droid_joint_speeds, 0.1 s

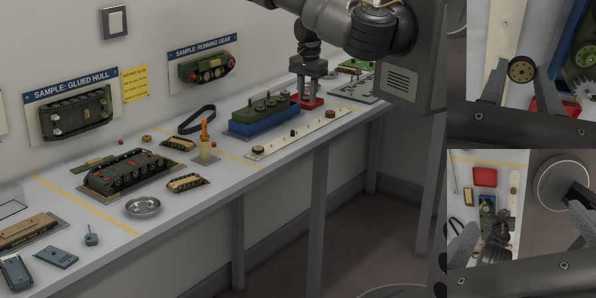R joints 163 -3 -138 82 -51 78 -137, 457 -77 507, 0 0 -100, -79 -61 0, 110. L joints 104 19 -112 116 -69 4 115, 451 135 88, 0 0 -100, 95 32 0, 32. Torso joints 693. Base. Camera -904 1157 694, 80 -43 -42, -48 -88 -2

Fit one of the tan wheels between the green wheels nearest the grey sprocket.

[0.00, -0.02, -0.03, -0.03, 0.01, 0.03, -0.02, 0.00, 0.21, 0.31, -0.10, -0.20, -0.03, 0.25, -0.51, 0.75, -0.007, 0.000, 0.000, 0.00]
